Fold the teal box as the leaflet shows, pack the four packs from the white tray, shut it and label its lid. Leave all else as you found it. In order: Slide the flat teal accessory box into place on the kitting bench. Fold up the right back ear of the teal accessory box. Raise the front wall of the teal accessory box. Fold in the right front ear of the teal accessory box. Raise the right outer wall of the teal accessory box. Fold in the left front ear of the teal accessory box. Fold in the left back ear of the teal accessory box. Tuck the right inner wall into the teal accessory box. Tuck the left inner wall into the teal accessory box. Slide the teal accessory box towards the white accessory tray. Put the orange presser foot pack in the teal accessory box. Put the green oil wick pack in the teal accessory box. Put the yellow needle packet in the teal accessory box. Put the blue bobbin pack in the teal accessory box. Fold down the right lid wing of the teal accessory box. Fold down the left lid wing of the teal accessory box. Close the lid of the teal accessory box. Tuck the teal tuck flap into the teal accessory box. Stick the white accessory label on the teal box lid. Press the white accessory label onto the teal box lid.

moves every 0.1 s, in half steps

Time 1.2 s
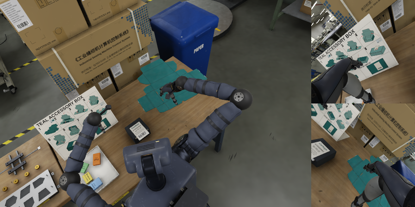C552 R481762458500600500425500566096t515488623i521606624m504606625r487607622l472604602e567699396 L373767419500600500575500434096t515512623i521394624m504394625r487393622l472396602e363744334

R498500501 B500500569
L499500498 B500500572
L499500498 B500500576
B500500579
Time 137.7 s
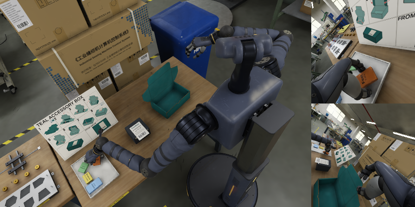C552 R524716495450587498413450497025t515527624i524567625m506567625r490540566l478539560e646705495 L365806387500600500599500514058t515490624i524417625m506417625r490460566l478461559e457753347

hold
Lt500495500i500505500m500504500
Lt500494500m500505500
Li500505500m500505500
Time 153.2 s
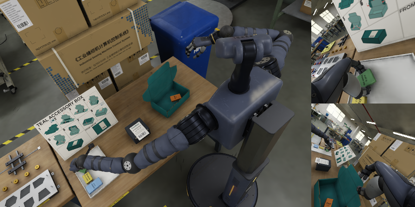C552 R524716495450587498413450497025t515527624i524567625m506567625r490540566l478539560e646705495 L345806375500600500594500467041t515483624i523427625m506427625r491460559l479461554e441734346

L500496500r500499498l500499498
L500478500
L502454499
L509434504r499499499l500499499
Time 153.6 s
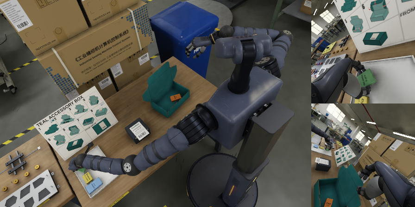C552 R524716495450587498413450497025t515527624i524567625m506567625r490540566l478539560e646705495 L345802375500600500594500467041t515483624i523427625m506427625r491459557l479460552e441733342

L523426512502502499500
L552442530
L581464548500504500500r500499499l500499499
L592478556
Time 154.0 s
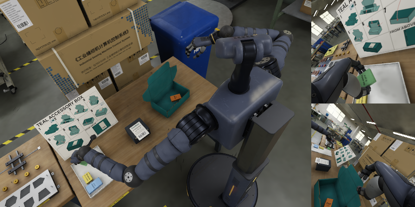C552 R524716495450587498413450497025t515527624i524567625m506567625r490540566l478539560e646705495 L356789381499600500594501465041t515483624i523427625m506427625r490459557l478459551e445730328

L594482557501504497500e516488459
L594484557501504497500
L593486558500504500500
L593488558502504499500
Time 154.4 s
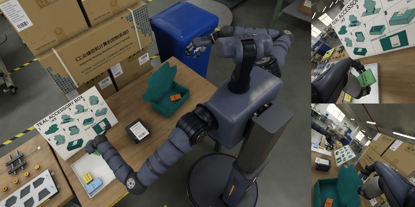C552 R524716495450587498413450497025t515527624i524567625m506567625r490540566l478539560e646705495 L376786394499600500593501463041t515483624i523427625m506427625r490458556l478458551e448729321

L594488557501504497500
L593488558499504498500
L593490558499504498500
L591490559500504500500
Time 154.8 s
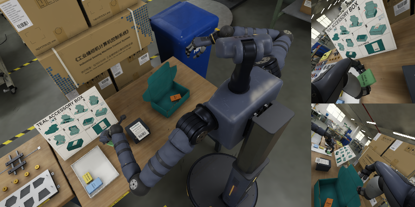C552 R524716495450587498413450497025t515527624i524567625m506567625r490540566l478539560e646705495 L396783406500600500592500461041t515483624i523427625m506427625r490458556l478458551e451734322

L591492559500504500500
L591492559502504499500
L592494560501504497500
L592494560499504498500e507538549
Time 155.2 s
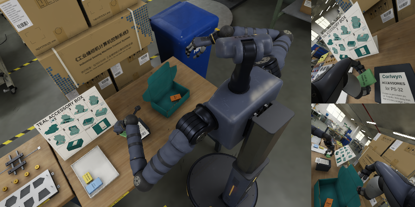C552 R524716495450587499413450497025t515527624i524567625m506567625r490540566l478539560e646705495 L416781419500600500591500458041t515483624i523427625m506427625r490458556l478458551e454742329

L590494561500504500500
L589496562500504500500
L590498564499504498500
L588498565499504498500
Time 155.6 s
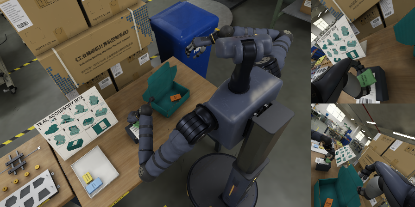C552 R524716495450587499413450497025t515527624i524567625m506567625r490540566l478539560e646705495 L436781433500600500590500456041t515483624i523427625m506427625r490458556l478458551e457752343

L586498566500504500500
L585500569500504500500
L584500570502504499500e530526582
L580502572502504499500e531520583
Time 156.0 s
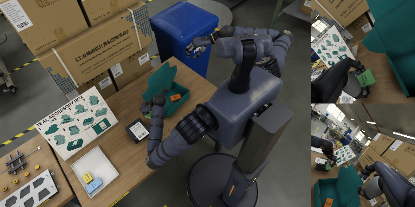C552 R524716495450587499413450497025t515527624i524567625m506567625r490540566l478539560e646705495 L454780448500600500588500453041t515483624i523427625m506427625r490458556l478458551e463759361

L579502574500504500500e537516585
L577506578500504500500e541510587
L570508582500504500500
L560514588500504500500
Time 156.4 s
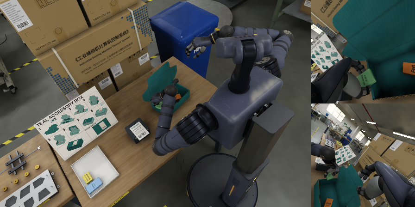C552 R524716495450587499413450497025t515527624i524567625m506567625r490540566l478539560e646705495 L470781465500600500587500451041t515483624i523427625m506427625r490458556l478458551e472761380

L545520587502504499500
L525514555
hold
L499500498
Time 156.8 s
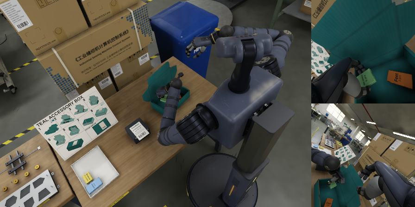C552 R524716495450587498413450497025t515527624i524567625m506567625r490540566l478539560e646705495 L477784478500600500586500449041t515483624i523427625m506427625r490458556l478458551e477761390

hold
hold
hold
L498530501498500501500
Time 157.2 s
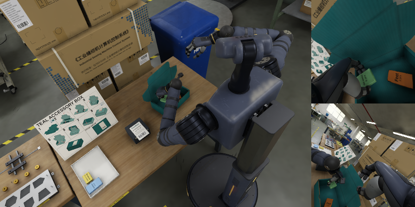C552 R524716495450587498413450497025t515527624i524567625m506567625r490540566l478539560e646705495 L477784478500600501586500449041t515483624i523427625m506427625r490458556l478458551e477761390

L498560501
L497572499e507510484
L498568501e505508485
L500558500e506506490
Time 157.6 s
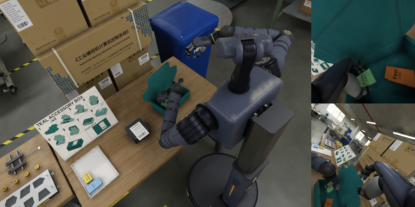C552 R524716495450587498413450497025t515527624i524567625m506567625r490540566l478539560e646705495 L476798478500600500586500449041t515483624i523427625m506427625r490458556l478458551e479763387

L502546499
L500534500
L500524500
L500512500
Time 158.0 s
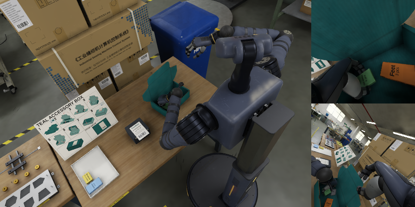C552 R524716495450587499413450497025t515527624i524567625m506567625r490540566l478539560e646705495 L476806478500600500586500449041t515483624i523427625m506427625r490458556l478458551e480764386

L500504500
hold
hold
Lt501494500i500503500m500503500
Lt501500500i500500501m500501500
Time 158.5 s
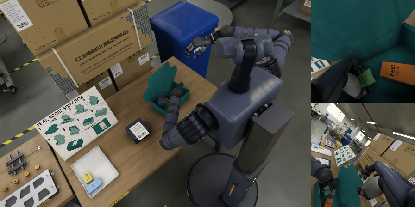C552 R524716495450587498413450497025t515527624i524567625m506567625r490540566l478539560e646705495 L476807478500600500586500449042t515483624i524426625m506426625r490458556l478458551e480764386

Lt500502500i500498500m500499500
Lt500503500i500497500m500497500
Lt500503500i500495500m500496500
Lt500506500i500492500m500493500r500501502l500501501
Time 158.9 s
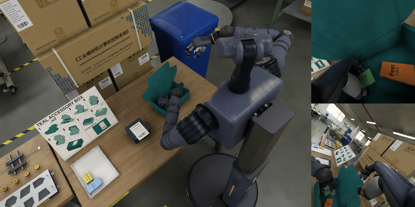C552 R524716495450587498413450497025t515527624i524567625m506567625r490540566l478539560e646705495 L476807478500600500586500449048t515486624i524424625m506423625r490458556l478458551e480764386

Li500492500m500494500r500501506l501502505
Lt500506500i500492500r500501505l500501504
Lm500497500l501502504
Li500497500r500500502l500501504
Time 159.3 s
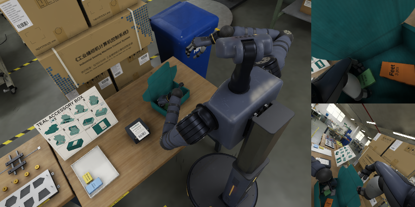C552 R524716495450587498413450497025t515527624i524567625m506567625r490540566l478539560e646705495 L476807478500600500586500449060t515491624i524415625m507418625r490459561l479461556e480764386

L499476498t499501500r500500502l501501504
L500430500t499499500i500501500r500500504
L497398499500498500500t500493500i500503500m500503500
L496392493500496500500t501485499i500507500m500507499r500500499l500499499e482482524
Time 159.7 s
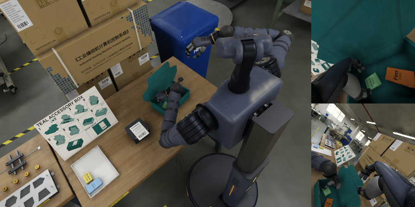C552 R524716495450587498413450497025t515527624i524567625m506567625r490540566l478539560e646705495 L476791477500600500587500450056t515488624i524417625m507419625r490459565l479461559e479762388

L481414471498492501500t500497500i500502500m500501500r500500501l500499500e475486505
L456452440498486501500t500504500m500497500l500500501e469498467
L438480416500480500500i500498500m500496501e467506438
L433490407500478500500
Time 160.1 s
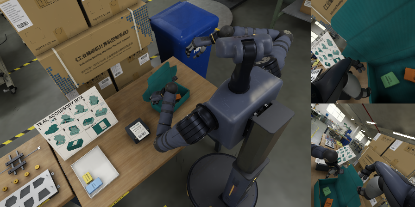C552 R524716495450587498413450497025t515527624i524567625m506567625r490540566l478539560e646705495 L466781464499600500592501461056t515488624i524418625m507418625r490460566l479461560e473761382

L432494410499478498500
L433498411499478498500
L433500411498478501500
L432500412498478501500e475490424
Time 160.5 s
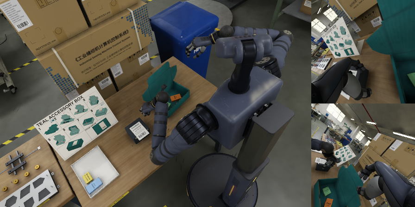C552 R524716495450587498414450497025t515527624i524567625m506567625r490540566l478539560e646705495 L452781444500600500597500476057t515489624i524418625m507417625r490460566l479461560e468762365

L430500413498476501500e475484424
L428500414500476500500e481482426
L426502415500478500500e483480427
L426504418498478501500
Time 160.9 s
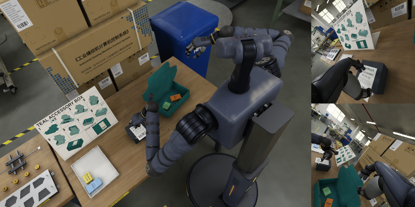C552 R524716495450587498413450497025t515527624i524567625m506567625r490540566l478539560e646705495 L436781425500600500600500493057t515489624i524418625m507417625r490460566l479461560e463758348

L424504419498478501500
L422504420500476500500
L420506421500476500500
L420506424498478501500e492472449
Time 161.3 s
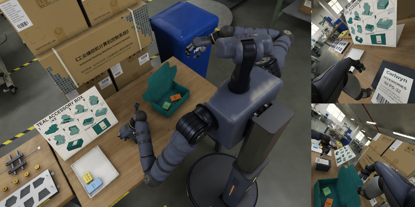C552 R524715495450587498413450497025t515527624i524567625m506567625r490540566l478539560e646705495 L419782408500600500599500511057t515489624i524418625m507417625r490460566l479461560e462753335

L418508425498478501500e490472458
L417508428500476500500e492476466
L415510429500476500500
L414510430499478503500
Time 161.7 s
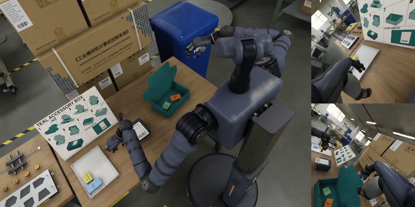C552 R524716495450587498413450497025t515527624i524567625m506567625r490540566l478539560e646705495 L401784392501600500596499528057t515489624i524418625m507417625r490460566l479461560e460748327

L413510432499478503500
L412510435500478500500
L410512436500478500500e480484505
L410514436498478501500e475482509
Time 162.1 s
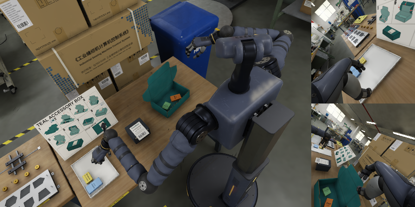C552 R524716495450587498413450497025t515527624i524567625m506567625r490540566l478539560e646705495 L381787377501600500590499543057t515489624i524418625m507417625r490460566l479461560e457745326

L410516436499478503500e476486518
L410516439499478503500e472486528
L411522440498478501500
L412530442498478501500
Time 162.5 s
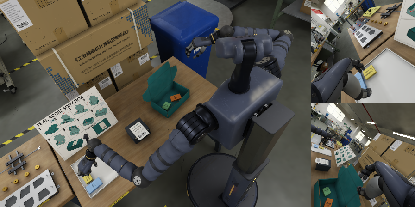C552 R524715495450587499413450497025t515527624i524567625m506567625r490540566l478539560e646705495 L362791363501600499582500558057t515489624i524418625m507417626r490460566l479461560e451741332

L431528456499484503500
L469514481499492503500
hold
hold
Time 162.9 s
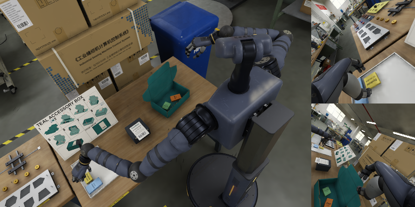C552 R524716495450587498413450497025t515527624i524567625m506567625r490540566l478539560e646705495 L355794359500600499578500563057t515489624i524418625m507417626r490460566l479461560e447740338

hold
hold
hold
hold
L501500502
